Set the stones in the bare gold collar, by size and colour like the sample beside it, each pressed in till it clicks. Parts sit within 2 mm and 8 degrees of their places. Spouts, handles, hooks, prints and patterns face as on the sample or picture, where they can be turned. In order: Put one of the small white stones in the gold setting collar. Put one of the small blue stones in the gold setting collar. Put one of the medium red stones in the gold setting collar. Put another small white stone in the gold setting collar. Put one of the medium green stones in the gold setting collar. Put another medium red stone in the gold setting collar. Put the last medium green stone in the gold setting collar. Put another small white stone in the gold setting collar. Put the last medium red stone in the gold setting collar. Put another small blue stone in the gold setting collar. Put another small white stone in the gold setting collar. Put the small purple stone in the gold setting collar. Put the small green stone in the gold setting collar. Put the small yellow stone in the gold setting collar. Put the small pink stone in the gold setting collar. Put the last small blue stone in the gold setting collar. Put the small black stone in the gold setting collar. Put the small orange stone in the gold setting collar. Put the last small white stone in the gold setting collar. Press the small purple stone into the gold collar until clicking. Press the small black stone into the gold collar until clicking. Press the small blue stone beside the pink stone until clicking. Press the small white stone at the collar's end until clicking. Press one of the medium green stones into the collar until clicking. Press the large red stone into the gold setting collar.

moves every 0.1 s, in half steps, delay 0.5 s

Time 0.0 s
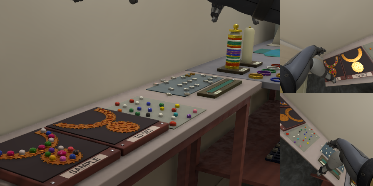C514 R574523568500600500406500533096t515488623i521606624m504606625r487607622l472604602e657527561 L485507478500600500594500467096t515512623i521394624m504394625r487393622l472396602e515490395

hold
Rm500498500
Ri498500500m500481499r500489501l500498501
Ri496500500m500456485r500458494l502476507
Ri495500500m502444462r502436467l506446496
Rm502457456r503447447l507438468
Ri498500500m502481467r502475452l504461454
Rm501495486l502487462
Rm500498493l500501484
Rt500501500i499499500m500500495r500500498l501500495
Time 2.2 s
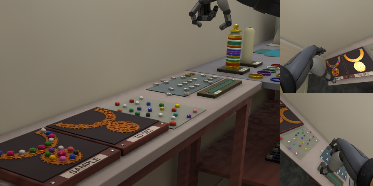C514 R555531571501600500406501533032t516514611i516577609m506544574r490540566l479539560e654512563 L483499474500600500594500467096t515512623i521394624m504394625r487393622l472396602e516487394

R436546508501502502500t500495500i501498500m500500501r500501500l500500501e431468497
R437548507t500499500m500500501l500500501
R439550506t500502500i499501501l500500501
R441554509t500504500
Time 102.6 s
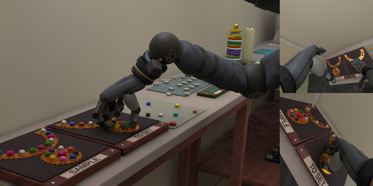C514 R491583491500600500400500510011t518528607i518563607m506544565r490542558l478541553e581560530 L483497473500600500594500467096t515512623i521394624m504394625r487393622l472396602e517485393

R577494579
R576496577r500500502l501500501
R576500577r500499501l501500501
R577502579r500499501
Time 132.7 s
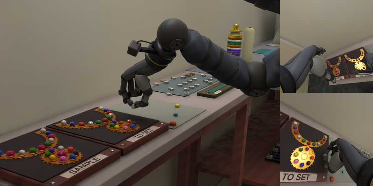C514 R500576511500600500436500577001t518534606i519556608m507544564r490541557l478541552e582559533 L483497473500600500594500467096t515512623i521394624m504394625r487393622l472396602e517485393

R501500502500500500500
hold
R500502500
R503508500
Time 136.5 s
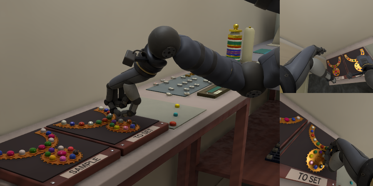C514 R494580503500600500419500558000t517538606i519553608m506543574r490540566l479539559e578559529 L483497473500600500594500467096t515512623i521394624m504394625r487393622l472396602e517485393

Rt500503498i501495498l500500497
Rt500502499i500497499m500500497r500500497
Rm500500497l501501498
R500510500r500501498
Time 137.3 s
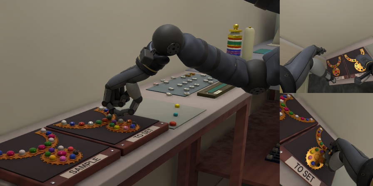C514 R494579504500600500406500533000t517540606i519551608m506543571r490540562l478539556e583558534 L483497473500600500594500467096t515512623i521394624m504394625r487393622l472396602e517485393

R501550502t502507499i501494499m500501498r500501498l500500498
R501518502m500500497r500500497e498496504
R499486498502498493500
R485482489502484496500m500500497r499501497l500501498
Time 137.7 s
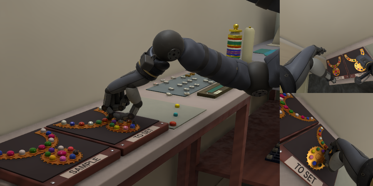C514 R493582504498600500406498533000t517539605i520550606m506543569r490541561l479540555e584559534 L483497473500600500594500467096t515512623i521394624m504394625r487393622l472396602e517485393

R473488478500470500500t501507497
R480500483498472501500m500501498l500501498
R493514495500478500500r500501499
R500538503r500501499
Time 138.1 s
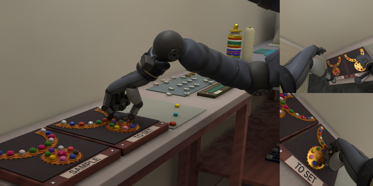C514 R494582504499600500406499533000t517540605i520551606m506544566r490541559l479541554e584559534 L483497473500600500594500467096t515512623i521394624m504394625r487393622l472396602e516485393

R500556503
R503558503
R501550504500500494500
R500518503
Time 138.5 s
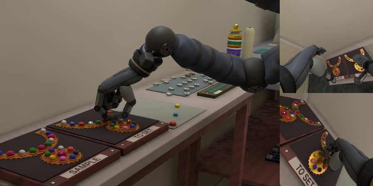C514 R489581500500600500401500515000t517540606i520550607m506545564r490542557l478542552e581557534 L483497473500600500594500467096t515512623i521394624m504394625r487393622l472396602e517485393

R505484503
R536476498500504497500t501499503i499500503m500498511r500497510l501497509
R564476492498506501500t501501501i499501501
R563492490500506503500t501502499i500498499m500499509r500498508l500498507
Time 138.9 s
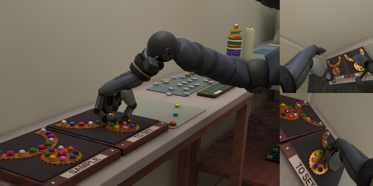C514 R489583500497600500401497512000t517540603i520551604m506545563r490543556l478542551e582558534 L485496472499600500594501467096t515512623i521394624m504394625r487393622l472396602e517485393

R539506493500506500500t501506497i501494497m500501500r500501499l500501499e522506513
R516516497t501507496i501492496m500500497r500500497l501500497
R502522499r500500497l501501497
R500540500t501507496i501494496m500500497r500500497l501501498
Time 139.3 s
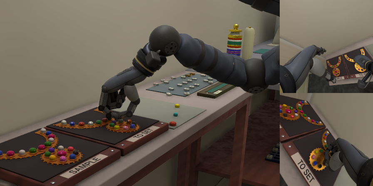C514 R494580500500600500401500513000t517539606i520551608m506543568r490541561l479540555e583557535 L482498473500600500594500467096t515512623i521394624m504394625r487393622l472396602e517485393

R503556500m500500497l501500498
R503558500m500500497r500500497l500500498
R501550502i501494499m500500497r500501497l500500498
R500518500t502507500m500500497l500500498
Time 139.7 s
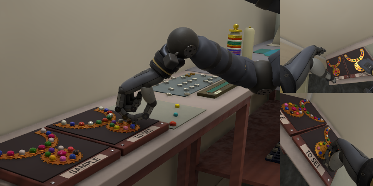C514 R502581499500600500401500516000t517540606i520550607m506543571r490540563l479539557e589559538 L483497473500600500594500467096t515512623i521394624m504394625r487393622l472396602e517485393

R500486497502498493500m500500497r500501497l500501498
R497482481500484497500m500500497l500501498
R494488466501470502500m500501498r500501498
R498500473501470502500l500501499
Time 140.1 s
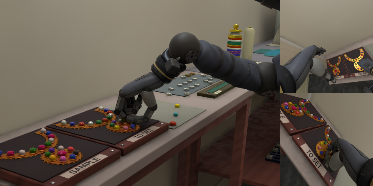C514 R501583498497600500401497516000t517540603i520551604m506543568r490540560l479540554e590561538 L485496473499600500594501467096t515512623i521394624m504394625r487393622l472396602e517485393

R501514489500478500500m500502499r500501499l500501499
R500540500m500501499r499501499
R498556501
R501558502500500497500
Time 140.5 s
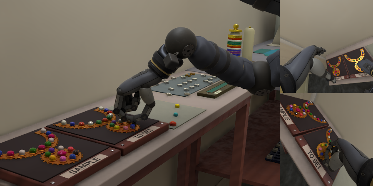C514 R501581497500600499401500511000t517540606i521550607m506543564r490541557l479541552e588559538 L482497473500600500594500467096t515512623i521394624m504394625r487393622l472396602e517485393

R500550503
R500518503
R495484504
R471476504500500497500
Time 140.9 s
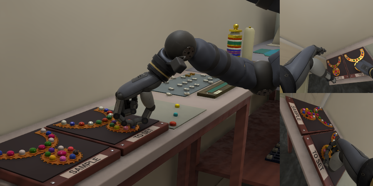C514 R500582493498600500400498495000t517539604i521550605m506545563r490542556l478542551e588560538 L484496473500600500594500467096t515512623i521394624m504394625r487393622l472396602e517485393

R446476505e458474486
R425486505501498502500
R407494506
R400500507500498500500
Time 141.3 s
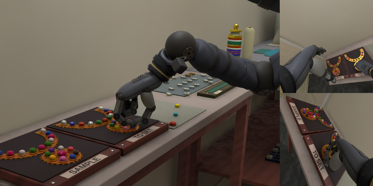C514 R501582493499600500400499494000t517540604i521550606m506545562r490543556l478542551e589560538 L483497473500600500594500467096t515512623i521394624m504394625r487393622l472396602e517485393

R400500507500496500500
R410500507
R422502505500498503500t501502499i499498499m500501499r500501499l500501499
R443506505t501501499i499499499m500500501r500500501l501500501
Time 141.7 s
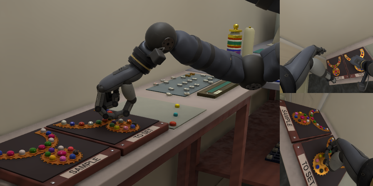C514 R487578494500600500400500493000t517540606i521550607m506545562r490543556l478542551e580555534 L484497473500600500594500467096t515512623i521394624m504394625r487393622l472396602e517485393

R466508503m500499503r500499503l501499502
R486512502501500502500i501499499m500499505r500499504l501498503
R496518501m500499504r500499503l501499503
R500540500
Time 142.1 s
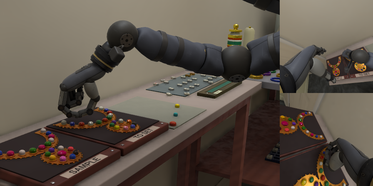C514 R466579496501600500400501491000t517540606i520550607m506545562r490543556l478542551e566548523 L483497473500600500594500467096t515512623i521394624m504394625r487393622l472396602e517485393

R502556499m500500501r500500501
R503558500t501504499i500497499m500500501
R501550502t501507500i500494499m500500499r500500499l500500499
R501516502t502506501m500500497r500501498l500500498
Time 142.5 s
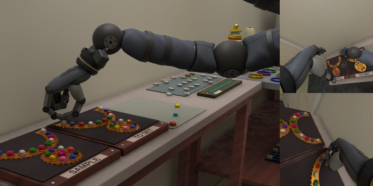C514 R460581496500600500400500490000t517540606i520551607m506544566r490542559l478541553e561544517 L483497473500600500594500467096t515512623i521394624m504394625r487393622l472396602e517485393

R507484505t502503503i500496502m500500498
R526474514t502503501l501500500
R545476521t502504499i501496498m500500501r500500501l500500501e532508549
R537486515t502505498i501495497
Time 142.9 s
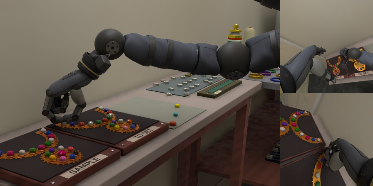C514 R460583496497600500401497490000t516540602i520551604m506544567r490542560l479541554e561545516 L485496473499600500594501467096t515512623i521394624m504394625r487393622l472396602e517485393

R515494505r500500499l500500499
Rt502506497i501494496m500500499
Rm500501498l500501498
Rt502507497r500501498
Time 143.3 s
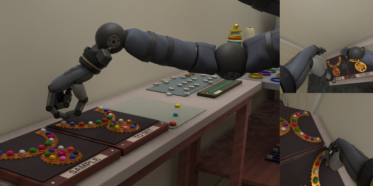C514 R463580498500600500400500490000t516540606i520550608m506544565r490542558l479541553e562545519 L482497473500600500594500467096t515512623i521394624m504394625r487393622l472396602e517485393

Rt501502499i499498498m500500497r500501498l500501498
R501498502t501501500i499499499m500499500r499500500l501500500
R500498500i499499499m500499502r500499502l501499502
Rm500500504r500499503l501499503
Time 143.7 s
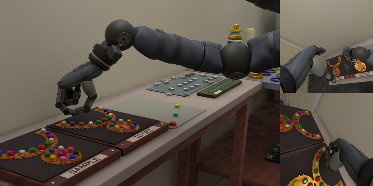C514 R466579499500600500400500491000t517541606i521550608m506544566r490542558l478541552e566546524 L483497473500600500594500467096t515512623i521394624m504394625r487393622l472396602e517485393

Rt501500499m500500503
R501500502i500499499m500500502r500499502l500499502
hold
R521500508m500500501
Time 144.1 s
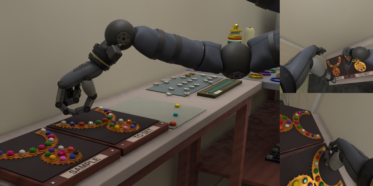C514 R466578500500600500400500491000t517541606i520551608m506544563r490543557l478542551e566546524 L483497473500600500594500467096t515512623i521394624m504394625r487393622l472396602e516485393

R556500525
R577500536
R578502538
R562504528
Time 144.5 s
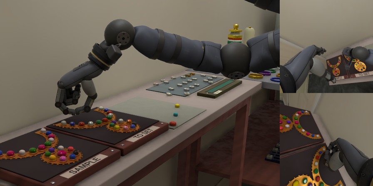C514 R466578500500600500400500491000t517540605i520551608m506544567r490542560l478540554e566546524 L483497473500600500594500467096t515512623i521394624m504394625r487393622l472396602e516485393

R539508517
R518508508
R507504502t500502500
R501500502i500498499
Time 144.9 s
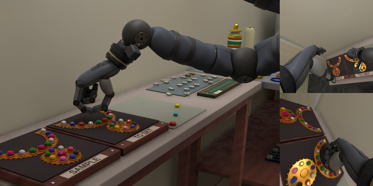C514 R478578505499600500400499491000t517540605i520551607m506544568r490541560l478540555e574550532 L483497473500600500594500467096t515512623i521394624m504394625r487393622l472396602e516485393

hold
R500500500
hold
hold
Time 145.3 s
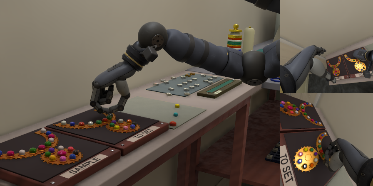C514 R486580509500600500400500491000t517540605i520551607m506544568r490541560l478540555e583553538 L483497473500600500594500467096t515512623i521394624m504394625r487393622l472396602e517485393

R499502498
hold
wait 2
R500508500t501501499i500499499
R500518500
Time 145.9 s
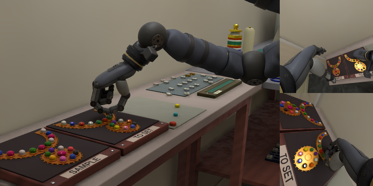C514 R486580509500600500400500490000t517540606i520551608m506544568r490541560l478540555e583553538 L483497473500600500594500467096t515512623i521394624m504394625r487393622l472396602e516485393

R500540500
R501556502t501503499i500498499
R504558502t502506499i501495499m500500499
R503550500t502507500m500500498r500501498l501501498
R501516502i501493500m500500497r500501497
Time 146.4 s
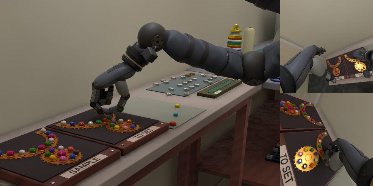C514 R486581509500600500400500490000t517540606i520551608m506544568r490541560l478540555e583553538 L483497473500600500594500467096t515512623i521394624m504394625r487393622l472396602e516485393

R501482502m500500497l501501498
R501476502r500501498l500501498
Rt501506497m500501498r500501498
hold
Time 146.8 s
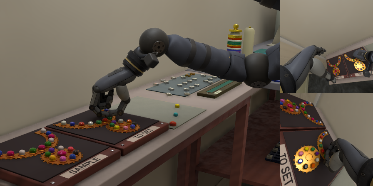C514 R486583509497600500400497491000t517540602i520552604m506544568r490541560l478540555e583555537 L485496472499600500594501467096t515512623i521394624m504394625r487393622l472396602e516485393

hold
R520488504500506500500
R543476510500514500500t501501499i497499498m500499502r500499502l500500501
R568478515500520500500t500493501i496508500m500500506r500496504l501497503
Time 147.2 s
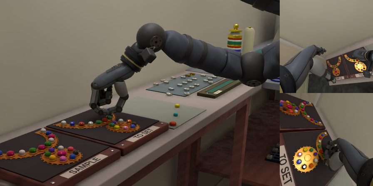C514 R485581509500600500400500490000t517541605i522550607m506544565r490542558l479541553e582553538 L482498473500600500594500467096t515512623i521394624m504394625r487393622l472396602e516485393

R587488517500524500500t500487502i496516500m500497509r500498508l501498505e561506540
R591498519500526500500t500487501i498516501m500499509r500499507l500499504
R591504519499526498500l500500503
R591510519499526498500i499504500r500500502
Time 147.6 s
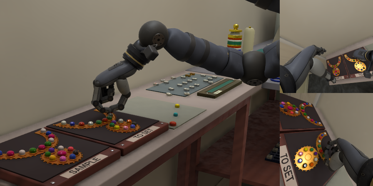C514 R488578509500600500400500492000t517541605i522550607m506545563r490543556l478542551e584553539 L483497473500600500594500467096t515512623i521394624m504394625r487393622l472396602e517485393

R585516518500528500500r500500502l500500502
R571530515500528497500
R555542511500526497500l500500502
R529542506500520500500
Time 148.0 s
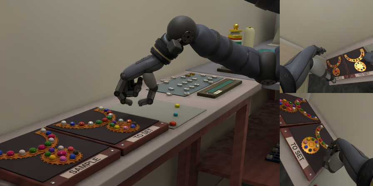C514 R505575513499600500401499510008t517530607i518563607m506543572r490540563l479539556e596554547 L483497473500600500594500467096t515512623i521394624m504394625r487393622l472396602e517485393

R510532502500514500500
R502516499
R500504500
hold
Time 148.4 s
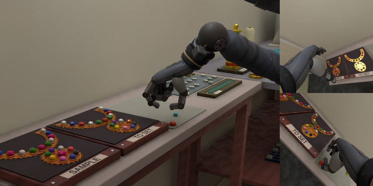C514 R523579517499600500405499531013t517527606i517567608m506543574r490540566l478539558e611556552 L483497473500600500594500467096t515512623i521394624m504394625r487393622l472396602e517485393

R500500500
R500502500t501504500i501496500
R500510500t501505500i501495500
R501518502
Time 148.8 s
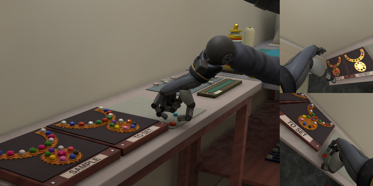C514 R527586518499600500409499541014t517527606i517567608m506543574r490540566l478539559e616559551 L483497473500600500594500467096t515512623i521394624m504394625r487393622l472396602e517485393

R501512502i500495500
R500504500500502500500i500495500
R500500500t499501500i500495500
Rt500499500i500499500
Rt500502498i500498498m500500498r500500498l501500499
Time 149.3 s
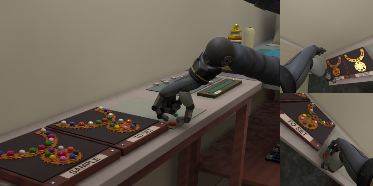C514 R527588518500600500409500541008t518530606i518564608m506543574r490540566l478539559e616559551 L483497473500600500594500467096t515512623i521394624m504394625r487393622l472396602e517485393

Rm500500497r500500497l501500497
Rt501505498i501496498m500500497
Ri501495499m500500497r500500497
R500498500500498500500i501494498m500500497r500500497l500500498
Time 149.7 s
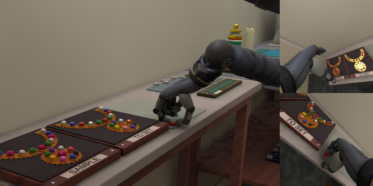C514 R527588518500600500409500542006t517531607i518560608m506543574r490540566l478539559e616560550 L483497473500600500594500467096t515512623i521394624m504394625r487393622l472396602e517485393

R499482498500496500500t500504498m500500497l500501498
R493464495500494500500m500500497r500500497l501501498
R474450483500490500500m500500497r500500497l501501498
R452448470500488500500
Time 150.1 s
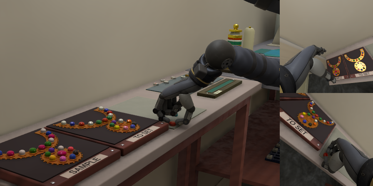C514 R527589518500600500409500542005t518532606i518560607m507543571r490540564l479539557e616560550 L483497473500600500594500467096t515512623i521394624m504394625r487393622l472396602e517485393

R435460456500486500500m500500497r500501497l500500498
R425478451500486500500e416492467
R423492448500486500500
R424498450500488500500m500501498r499501499l500501499
